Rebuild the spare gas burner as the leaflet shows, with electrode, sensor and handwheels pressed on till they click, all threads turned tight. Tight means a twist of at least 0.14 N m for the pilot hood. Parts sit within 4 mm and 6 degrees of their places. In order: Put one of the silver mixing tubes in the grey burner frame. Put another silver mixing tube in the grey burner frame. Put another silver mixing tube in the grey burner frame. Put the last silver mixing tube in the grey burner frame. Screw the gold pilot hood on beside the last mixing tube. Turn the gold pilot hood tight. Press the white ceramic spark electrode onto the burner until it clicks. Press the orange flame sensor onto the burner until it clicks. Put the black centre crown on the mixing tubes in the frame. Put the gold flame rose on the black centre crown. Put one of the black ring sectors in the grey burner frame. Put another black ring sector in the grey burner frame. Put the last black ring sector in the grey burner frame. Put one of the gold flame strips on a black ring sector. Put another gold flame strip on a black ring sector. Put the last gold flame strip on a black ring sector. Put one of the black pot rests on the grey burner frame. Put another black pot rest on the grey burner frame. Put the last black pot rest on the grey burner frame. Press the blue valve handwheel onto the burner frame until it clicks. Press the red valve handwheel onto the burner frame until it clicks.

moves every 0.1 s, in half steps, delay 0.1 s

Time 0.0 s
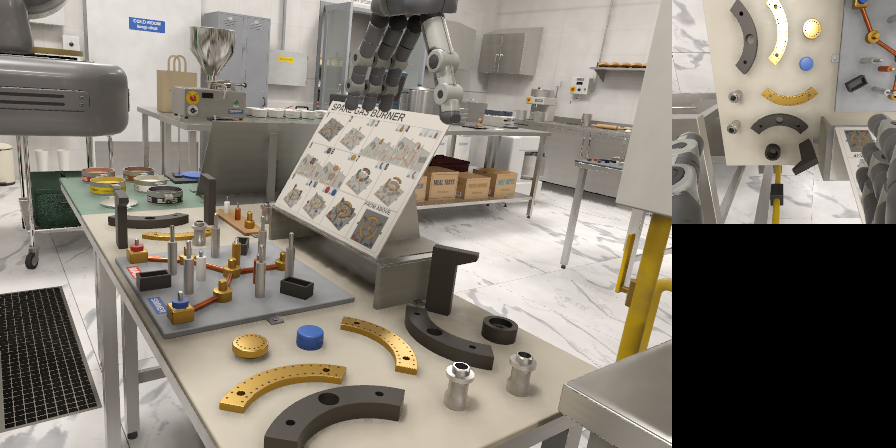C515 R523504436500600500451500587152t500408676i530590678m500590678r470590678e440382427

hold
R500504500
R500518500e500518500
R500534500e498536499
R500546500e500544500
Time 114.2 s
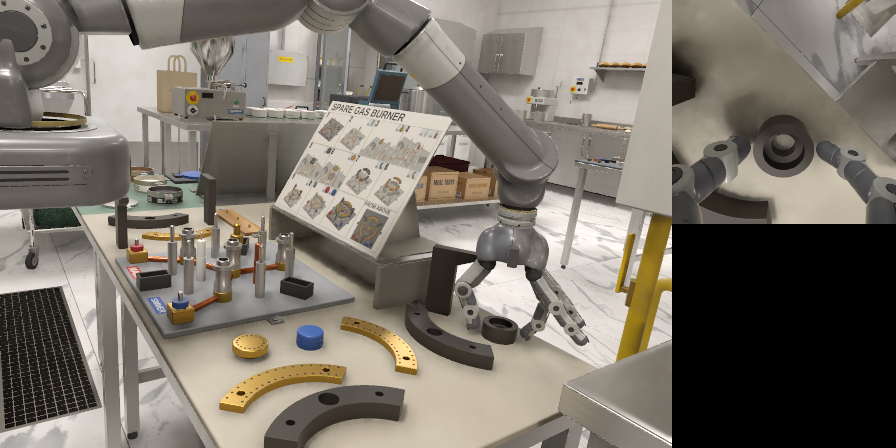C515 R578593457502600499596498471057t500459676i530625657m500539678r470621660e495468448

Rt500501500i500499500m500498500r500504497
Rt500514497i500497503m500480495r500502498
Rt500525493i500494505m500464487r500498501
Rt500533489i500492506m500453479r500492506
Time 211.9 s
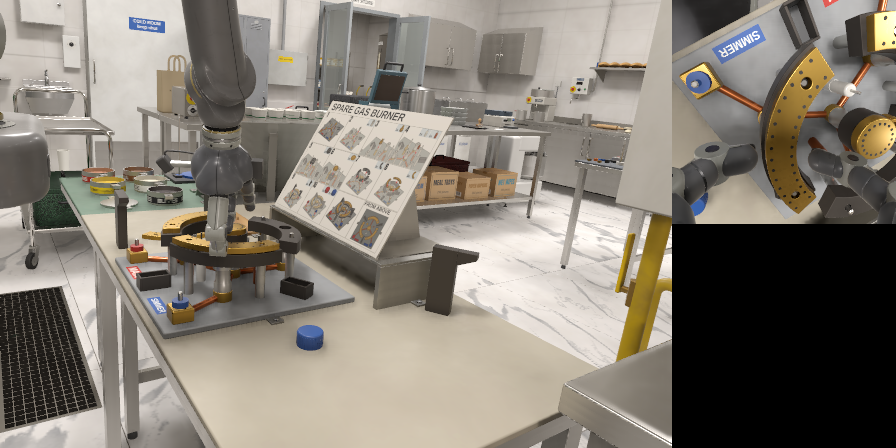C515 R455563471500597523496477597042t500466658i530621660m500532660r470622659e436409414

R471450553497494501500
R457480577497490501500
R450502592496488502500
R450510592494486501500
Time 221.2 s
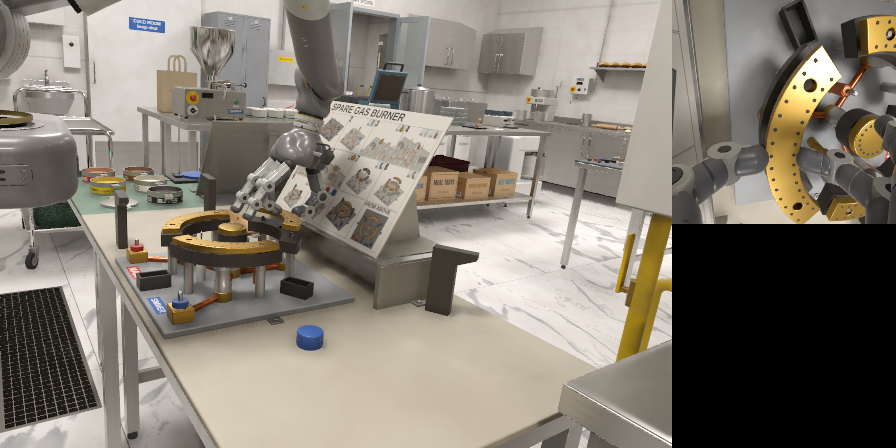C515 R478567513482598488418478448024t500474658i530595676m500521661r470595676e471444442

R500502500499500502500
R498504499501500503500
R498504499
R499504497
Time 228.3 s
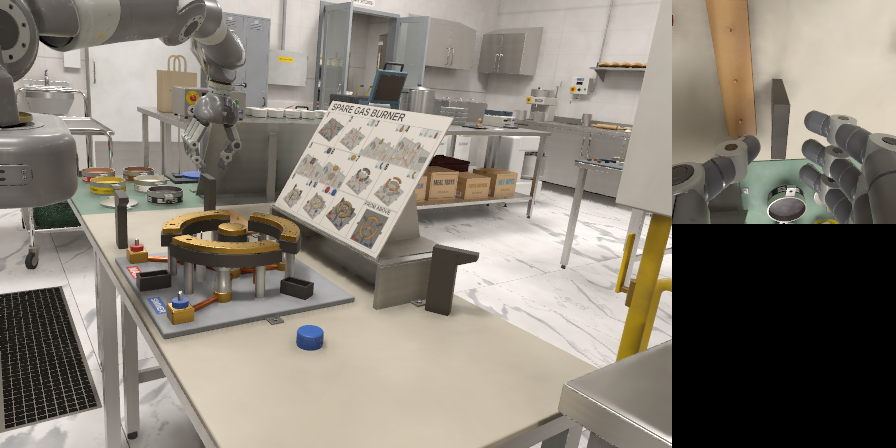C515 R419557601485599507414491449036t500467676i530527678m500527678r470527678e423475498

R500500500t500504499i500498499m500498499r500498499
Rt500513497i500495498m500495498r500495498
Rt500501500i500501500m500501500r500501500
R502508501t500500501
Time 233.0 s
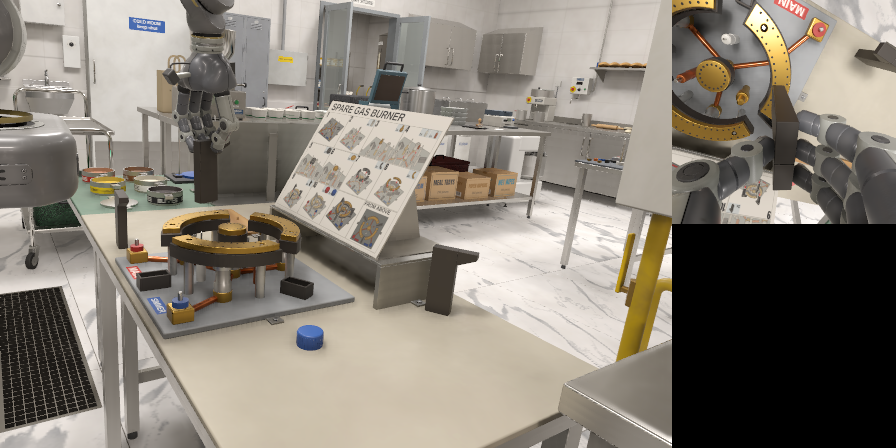C515 R439532516502599517423490564014t500480675i530518678m500518678r470518678e424402428

R519470415499536502500
R521472413499534502500
R521486413497526501500
R520502422497518501500
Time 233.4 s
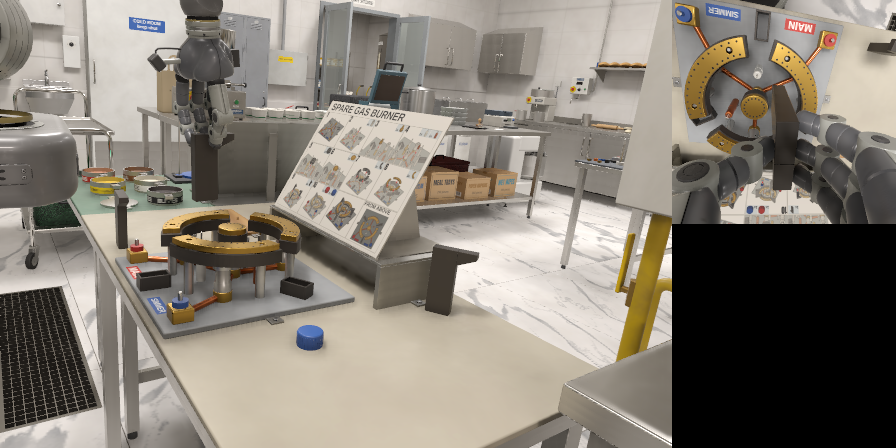C515 R443528497505599516442490581014t500481675i530518678m500518678r470518678e406397417

R512518448
R504524479
R500516496
hold
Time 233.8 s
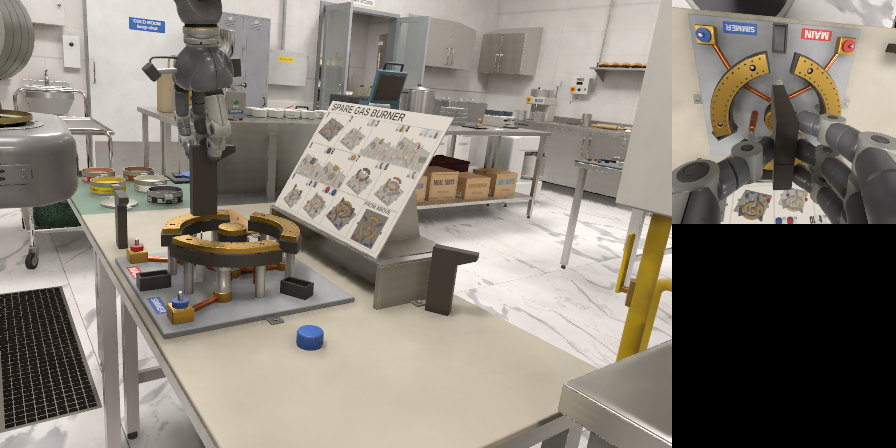C515 R445533490505599515444490583014t500480675i530518678m500518678r470518678e406397416

hold
hold
B498500500
B489500500
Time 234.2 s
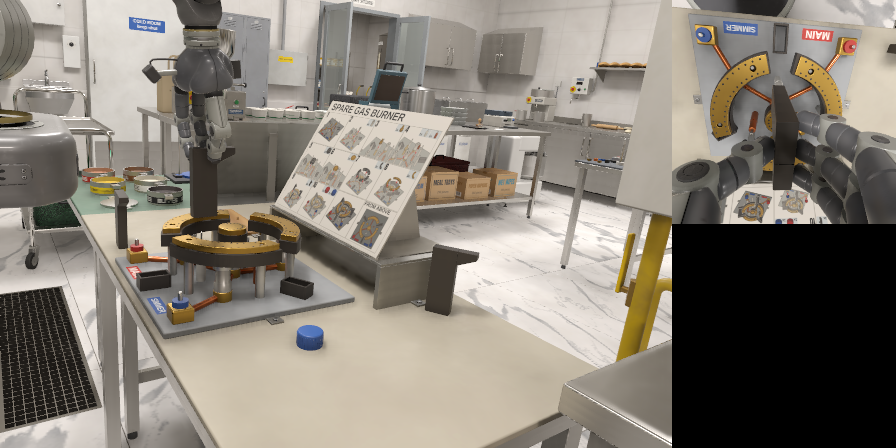C515 R444533490505599515444490583014t500480675i530518678m500518678r470518678e406396416

B474500500
B461500500
Ri500489496r500491497 B456500500
B461500500
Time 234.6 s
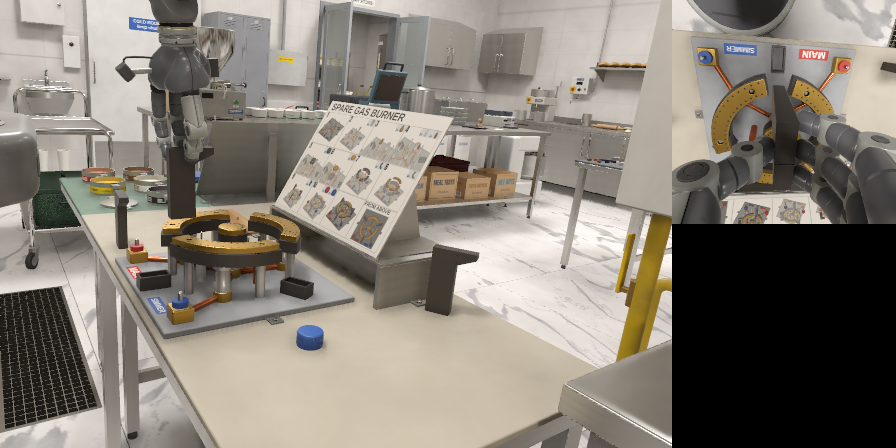C515 R431532482505599515444490583014t500481675i530518678m500518678r470518678e393397409

B473500500
hold
hold
hold
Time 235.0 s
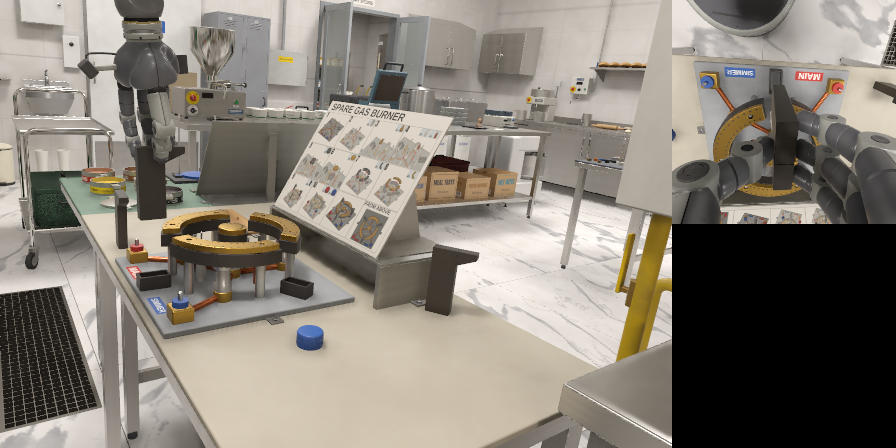C515 R425533479505599515444490583014t500480675i530518678m500518678r470518678e386396405

hold
hold
hold
hold
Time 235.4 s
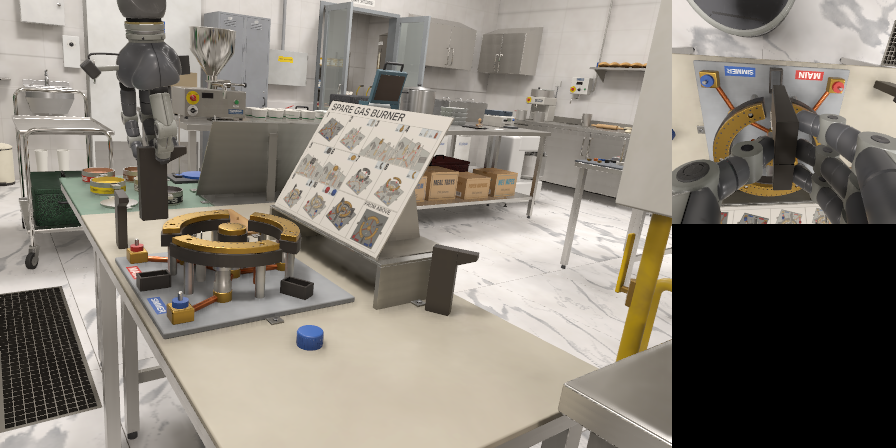C515 R425533479505599515444490583014t500480675i530518678m500518678r470518678e386396405

hold
hold
R498508499
R501526498
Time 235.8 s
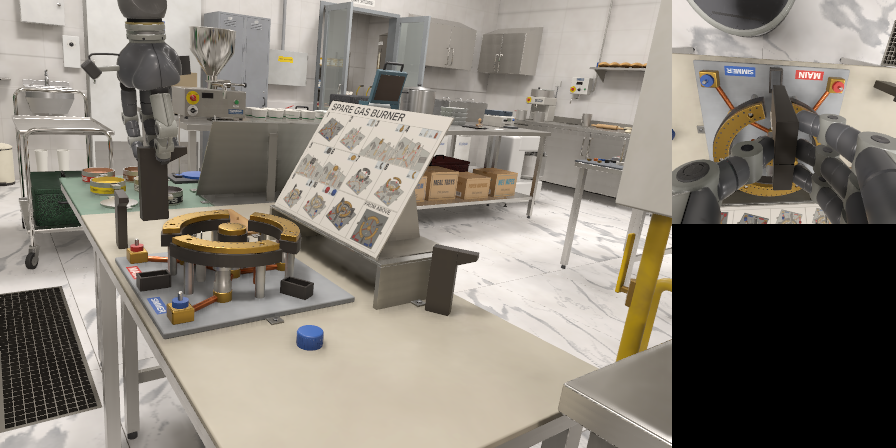C515 R425535479505599515444490583014t500480675i530518678m500518678r470518678e388397406

R501550498
R498568499
R497574498
R498570499
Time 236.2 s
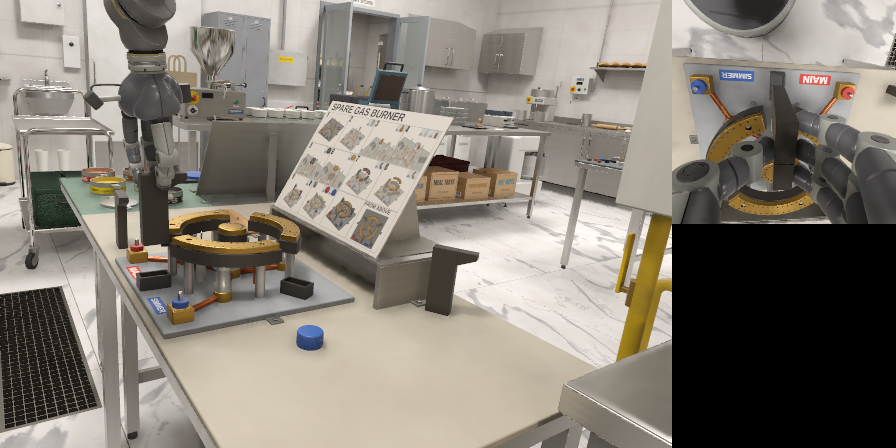C515 R425549479505599515445490583014t500480675i530518678m500518678r470518678e403401413

R497552498
R497532498
R498510499
hold
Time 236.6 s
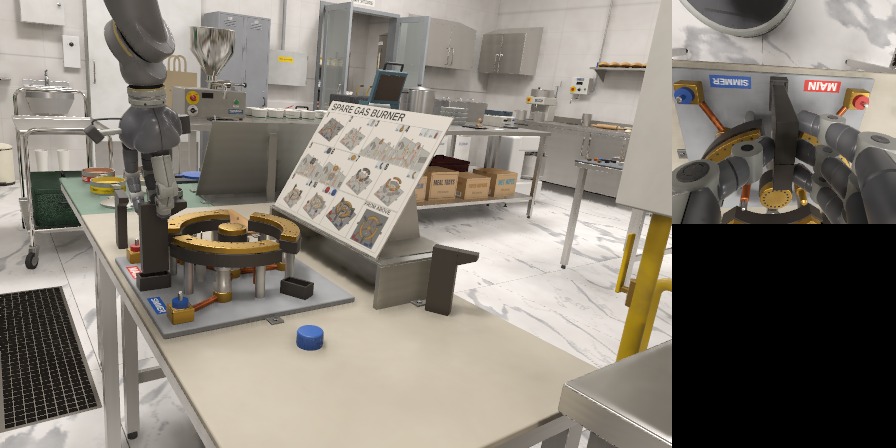C515 R425558479505599515444490583014t500480675i530518678m500518678r470518678e408404420

hold
hold
hold
R500498500499502502500
R502500501500502504500
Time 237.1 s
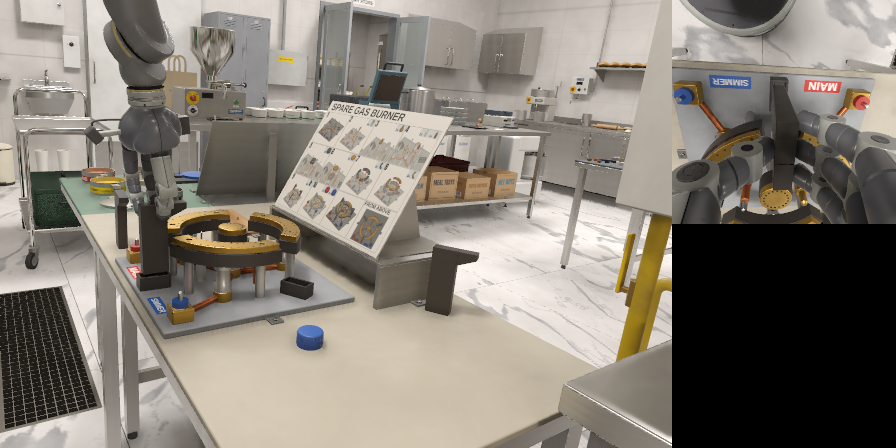C515 R425558479505599515445490583014t500480675i530518678m500518678r470518678e408404420

R502502501
R500504500499500502500
R497506498
R498506499
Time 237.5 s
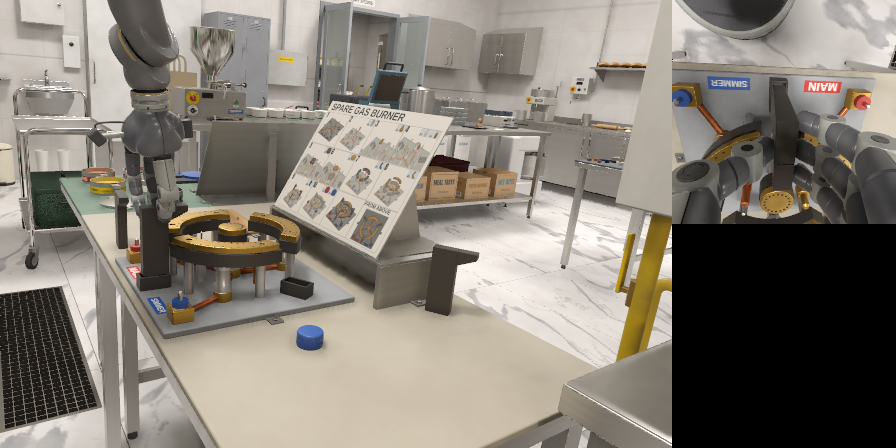C515 R426559479504599515445490583014t500481675i530518678m500518678r470518678e410405420

R499510497
R500514496
R500494500t500518493i500488495m500488495
R499494497t500518492i500490496m500489496r500490496
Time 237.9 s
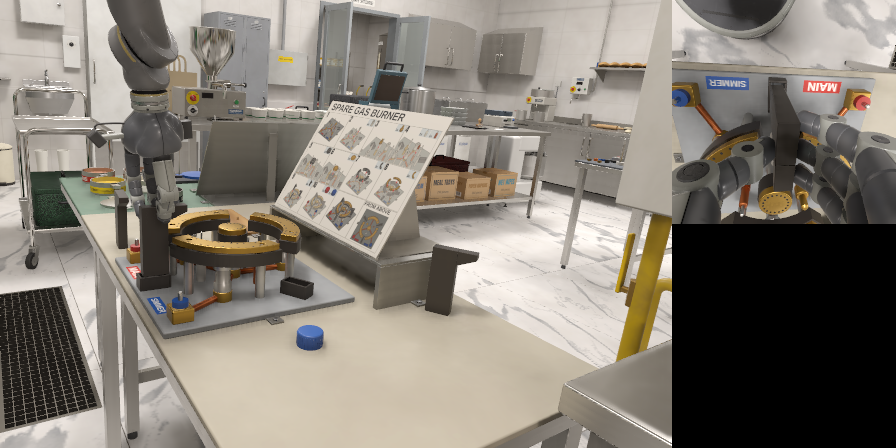C515 R425559479504599515445490583014t500481675i530519678m500519678r470519678e410405420

hold
hold
hold
hold
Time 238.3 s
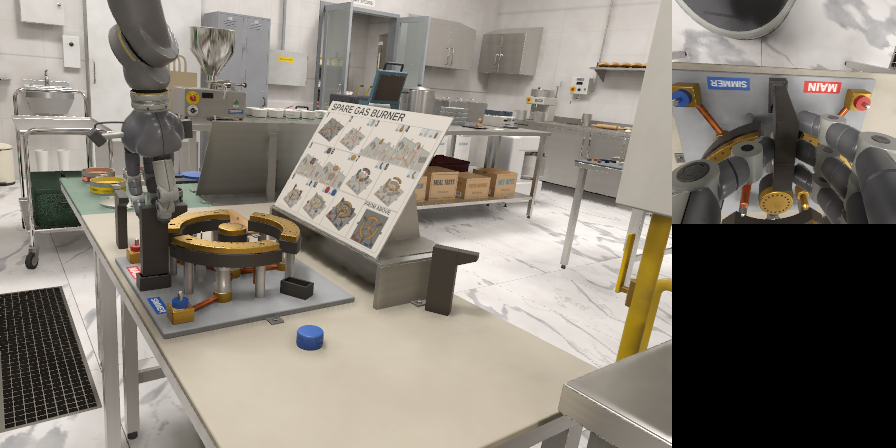C515 R425559479503599514445490583014t500481675i530519678m500518678r470518677e410405420

R499492497
R499488497
hold
hold
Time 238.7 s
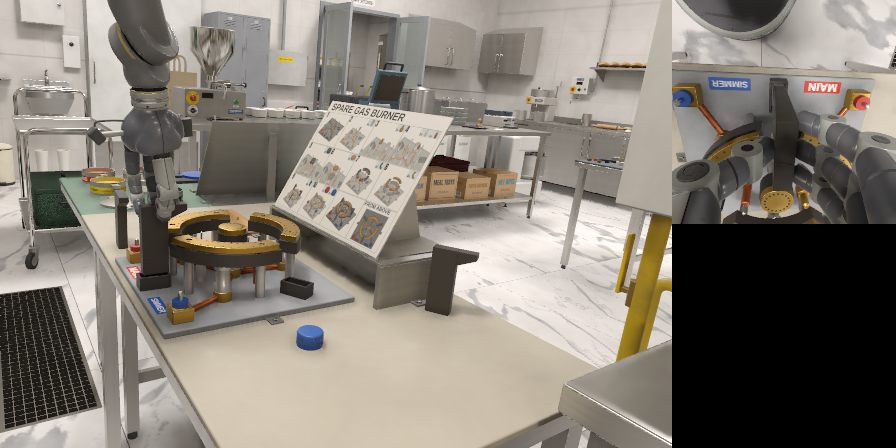C515 R425558479503599514445490583014t500481675i530519678m500518678r470518677e410405419

hold
hold
R498496499
R498496496
R498500496
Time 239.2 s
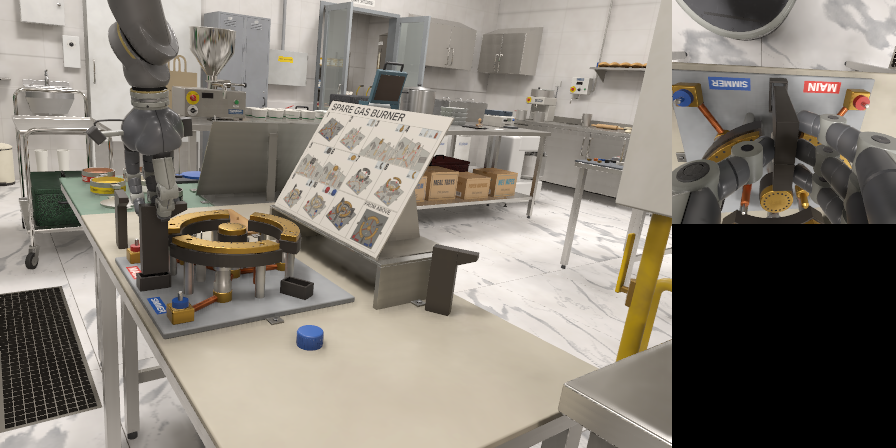C515 R425558479503599514445490583014t500481675i530519678m500518678r470518677e410405419

R499504497
R498506499t500520491m500490496r500491497
R500504500
R500504500
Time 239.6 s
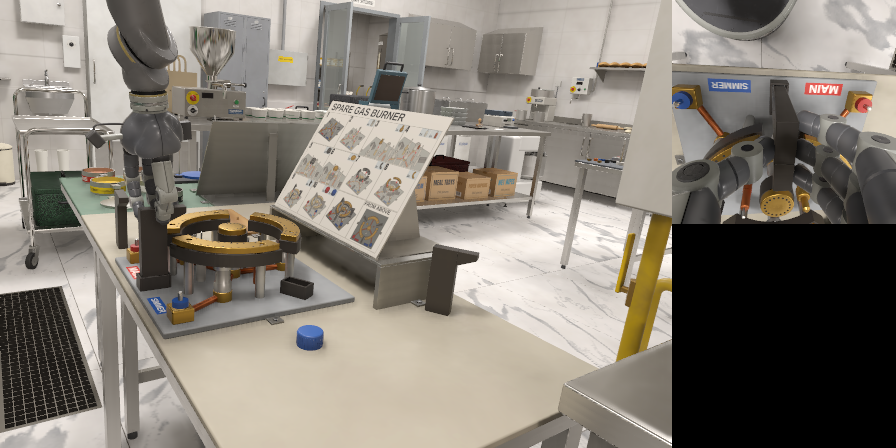C515 R425560478503599514445490583014t500481675i530519678m500518678r470518677e411406421

R498504499
R498504499
R499506497
R500506500
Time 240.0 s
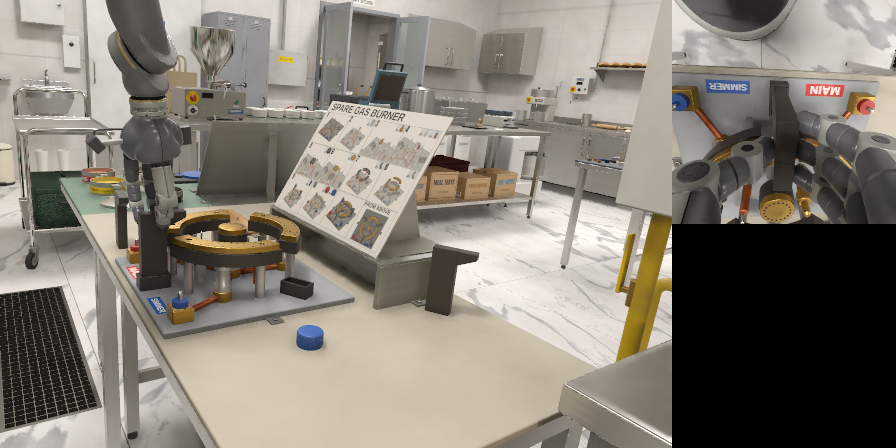C515 R425562478503599514445490583014t500481675i530519678m500518678r470519677e412407423

R500504500
R500504500
R499504497
R498504499
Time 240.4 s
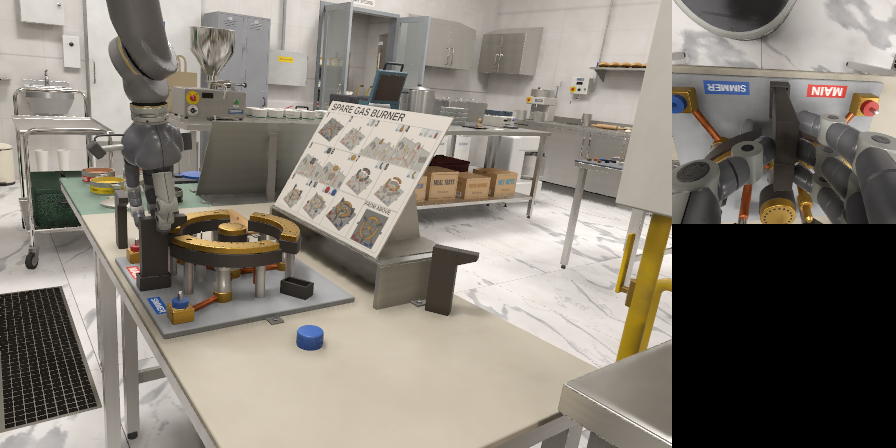C515 R425565478503599514445490583014t500481675i530519678m500518678r470519678e413408425

R498504499
hold
hold
hold
R498506499t500510496i500495499m500495499r500495499
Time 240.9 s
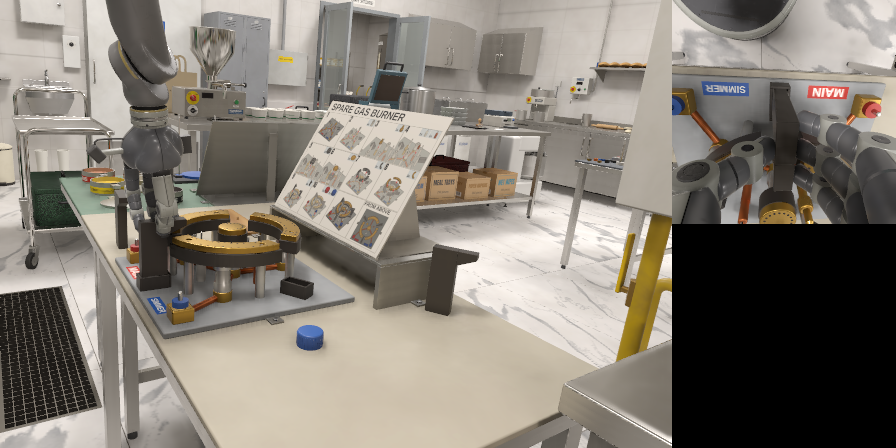C515 R425565478503599514445490583014t500481675i530519678m500519678r470519678e413408426

Rt500499500i500499500m500499500r500499500
R499504497t500498500i500501500m500501500r500501500
R499500497t500497500i500503500m500503500r500503500
R499484497t500497500i500504500m500504500r500504500
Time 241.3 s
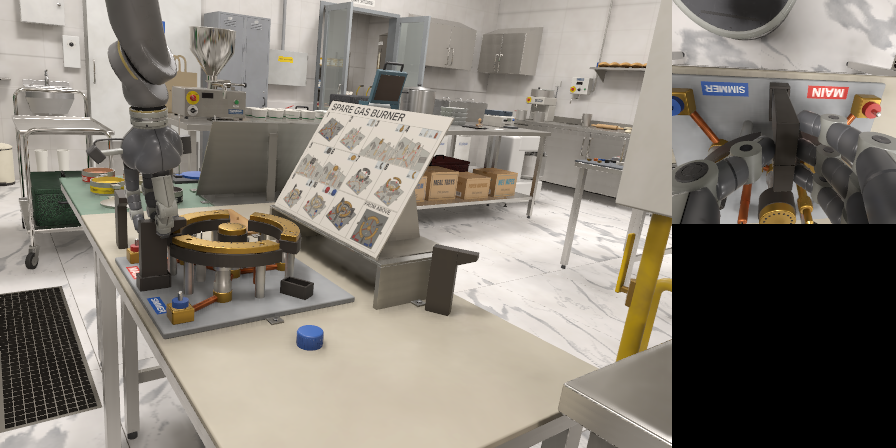C515 R425566478503599514445490583018t500479675i530520678m500520678r470520678e413408426

R504464498t500493500i500507500m500507500r500507500
R528450490500504500500e484478451
R554446480500508500500t500494501e485478445
R575456472500516500500
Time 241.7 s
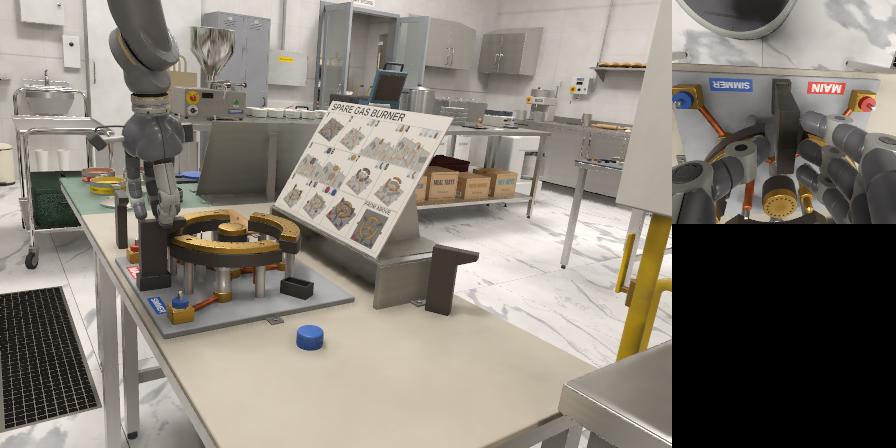C515 R429557477504599514447490584030t500473675i530526678m500526678r470526678e409404416

R591468466500526500500
R597472465500530500500
R597472465500530500500
R595472464499532497500
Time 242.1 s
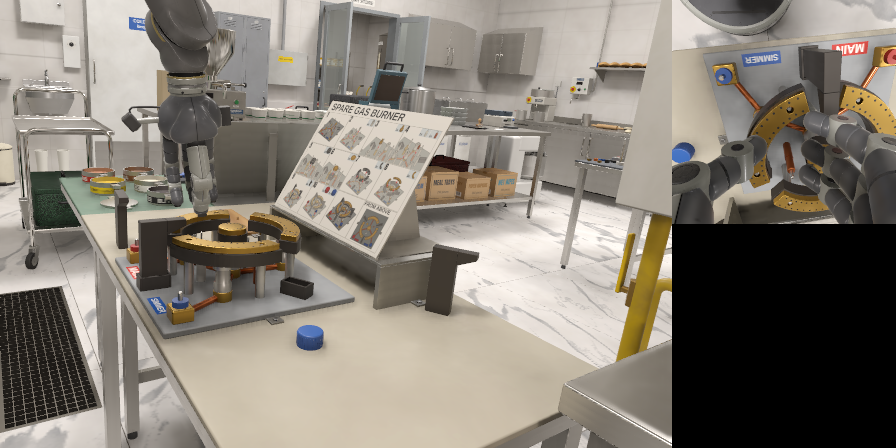C515 R449550469507599514464490593033t500471676i530527678m500527678r470527678e411403409

R595474464499532497500
R594474466498530499500
R597472465498532499500
R596472467499532497500
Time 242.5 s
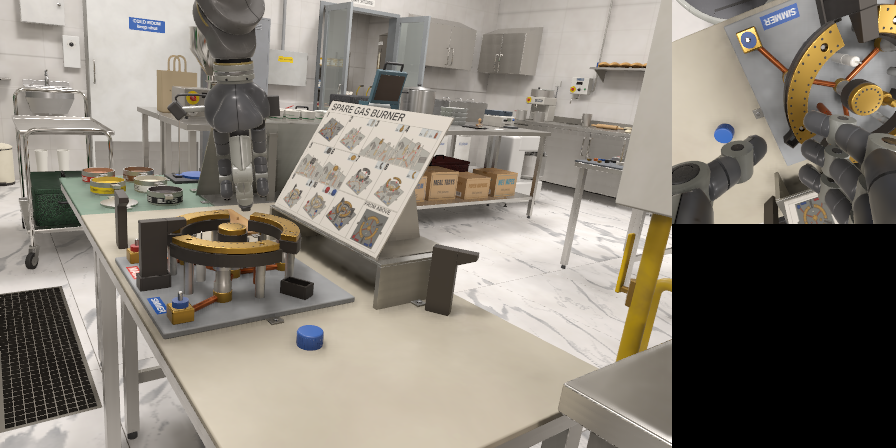C515 R471544461510599511488490599033t500471676i530527678m500527678r470527678e414404406

R596474467499532497500
R596472469499530497500
R597472472498530499500
R598472478497532498500
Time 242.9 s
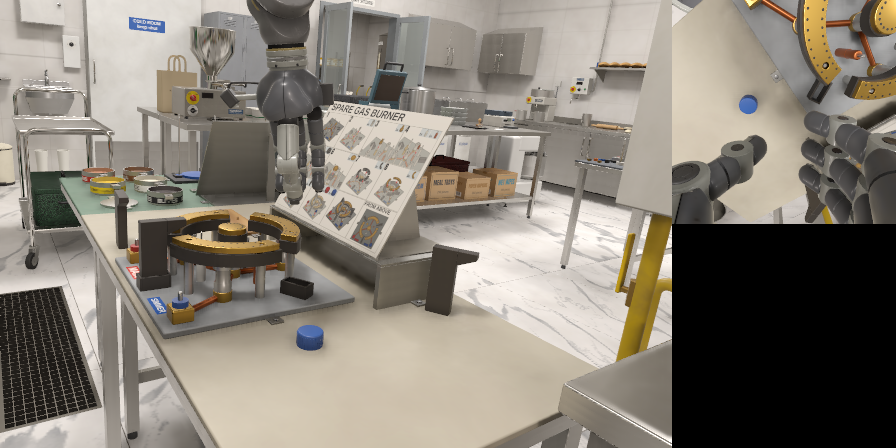C515 R492537454513599508512490599033t500471676i530527678m500527678r470527678e421407405

R599472483498532496500
R599470490499530497500
R600468496499526497500
R599468509499518497500
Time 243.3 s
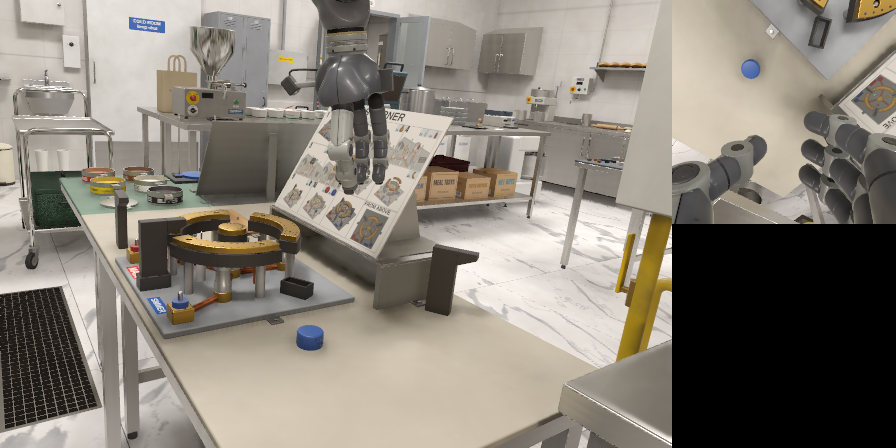C515 R517530450516599503537491592033t500471676i530527678m500527678r470527678e430413408

R597470520498510499500
R591470535
R585470548
R575472558
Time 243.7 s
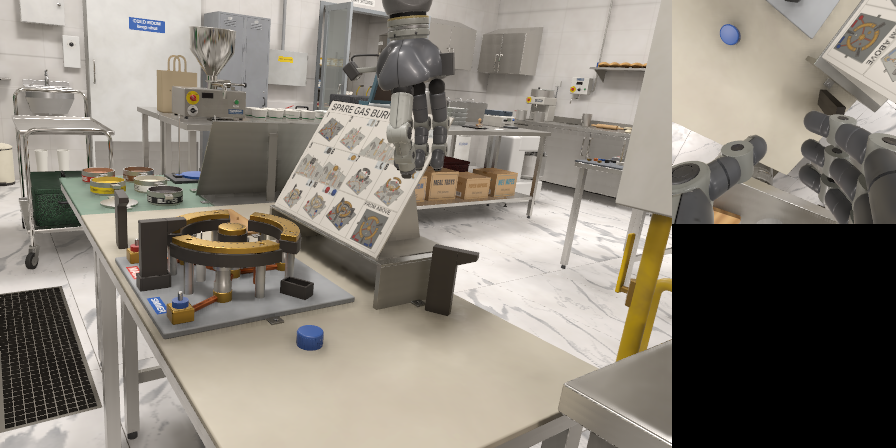C515 R536524456515599501542492591033t500471676i530527678m500527678r470527678e443425415

R566476564
R556484560
R547492552
R543494544
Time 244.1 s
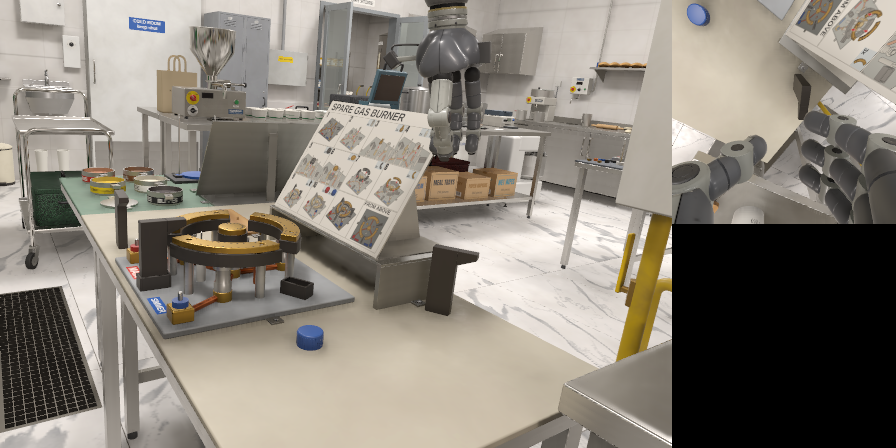C515 R550519469515599501541492591033t500471676i530527678m500527678r470527678e452441425

R539508539
R530548531501500498500
R520586520
R511602509
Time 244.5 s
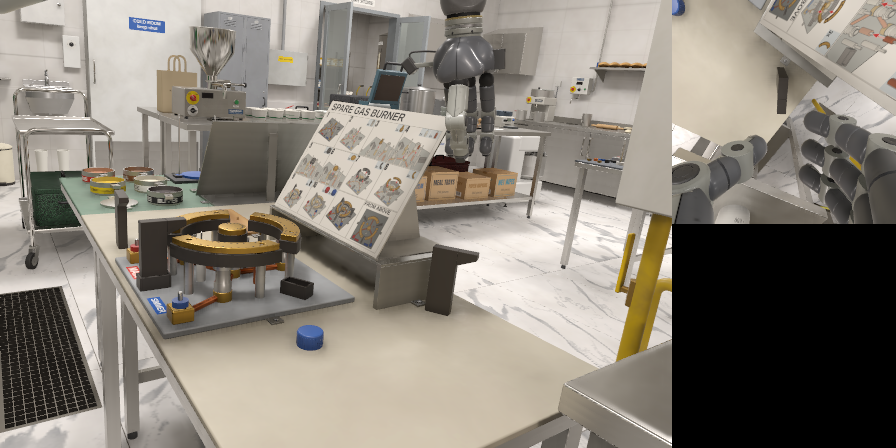C515 R557526477515599501542492591033t500471676i530527678m500527678r470527678e458458431

R503602502
R500600500
R500592500
R498570499
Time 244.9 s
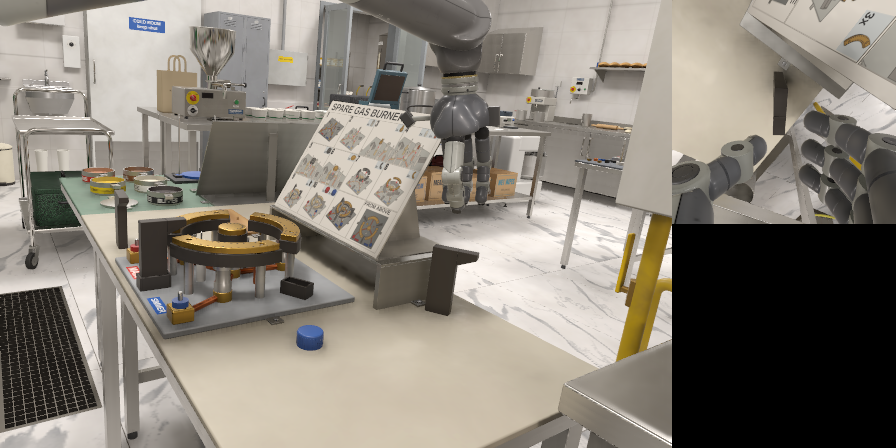C515 R558549477516599501541492591033t500471676i530527678m500527678r470527678e461464432

R500542500
R498518499
hold
hold
